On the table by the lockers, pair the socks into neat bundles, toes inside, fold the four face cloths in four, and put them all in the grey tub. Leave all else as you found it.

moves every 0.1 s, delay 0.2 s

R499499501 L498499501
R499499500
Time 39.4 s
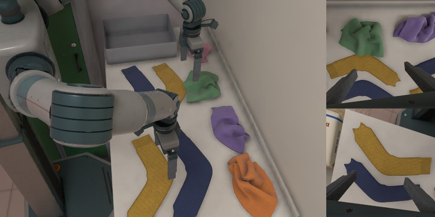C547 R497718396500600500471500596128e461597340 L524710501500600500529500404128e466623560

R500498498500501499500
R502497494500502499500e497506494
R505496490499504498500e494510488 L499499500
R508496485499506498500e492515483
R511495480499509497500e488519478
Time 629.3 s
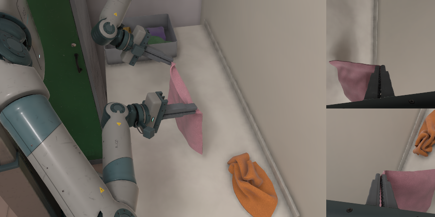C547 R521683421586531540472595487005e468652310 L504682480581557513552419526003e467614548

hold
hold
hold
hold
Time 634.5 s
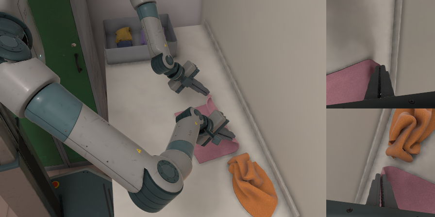C547 R560736433565570529436571471005e490656340 L543735492570571512566430529003e466633543

R467501487502504494500 L465500485501496496500
R467508487503502493500 L464508485502498494500
R468516487503501492500 L464516486502499492500
R469519487504500491500 L466520487502499491500
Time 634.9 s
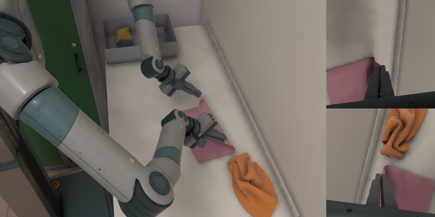C547 R551735430570566527439575476005e485659335 L533734488571569516562428532003e466635542

R472520488503500492500e475520490 L469521488502500492500
R475519490503500493500e479517493 L473519489502500493500e486537491
R481516493 L479516492e484534496
R486513495 L485513495e485528499
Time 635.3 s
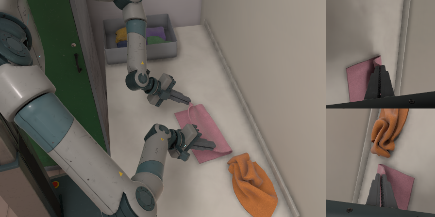C547 R541742425576558529446582479005e474668330 L521741484577561518555422530003e462648538

R492507498 L491507498e490517500
L495503499500500499500
L498500500
hold
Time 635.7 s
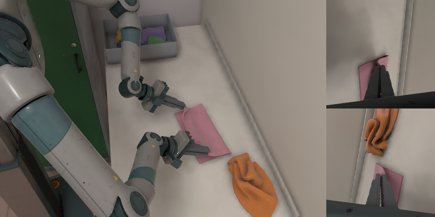C547 R537746424577556530448583480005e471670329 L518745482578559518553421530003e458655538

hold
R499497500 L498498501
R498496500500500500526 L498496500500500500527
R494493499 L493493499
R487490497 L487490496
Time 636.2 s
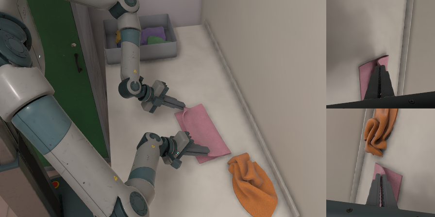C547 R537746424577556530448583480005e471670329 L518745482578559518553421530003e458656539

R478486493 L478486494
R471481491500500500510 L472481491500500500510
R469474490 L470474491
R471469491 L471470491
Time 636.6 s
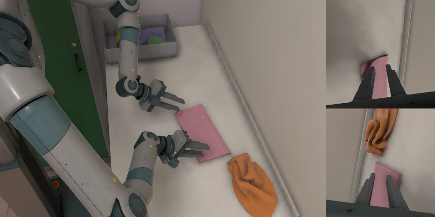C547 R533743423577556530448583480041e469669325 L513742481578559518553421530040e458655539

R478470494 L478470493
R485474496 L485475496
R492483498 L492483499
L496491500
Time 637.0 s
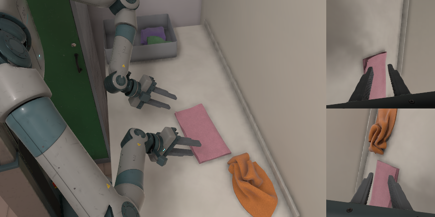C547 R525734420577556530448583480041e467666321 L505734478578559518553421530040e458653540

R498496501
hold
hold
hold
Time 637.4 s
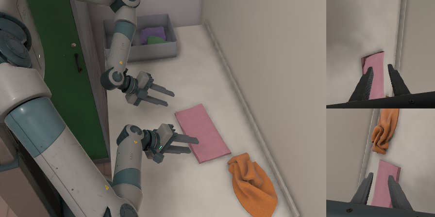C547 R523730419577556530448583480041e467665319 L503730478578559518553421530040e459652541

L499499500499500499500
L499499500498499499500
L499499500497497499500
L500499500495495499500e501500499
L500499499492493499500
L501499498490492498500e501500498
